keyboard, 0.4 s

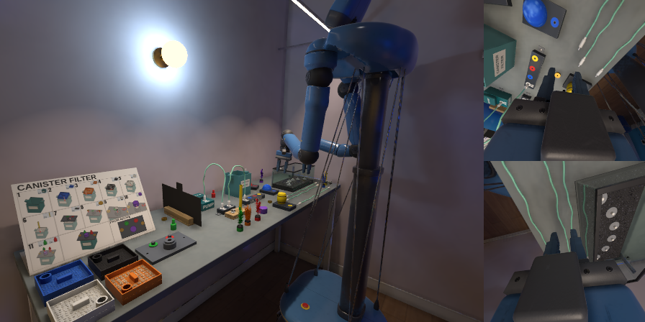R 464 344 1612, -1 99 11, -75 -7 66, 24. L 261 306 1459, -11 99 2, 90 11 -41, 36. Base. Camera 1294, 0 17 99, 100 -3 0

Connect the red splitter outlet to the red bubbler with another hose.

B 4 -70 -0.1
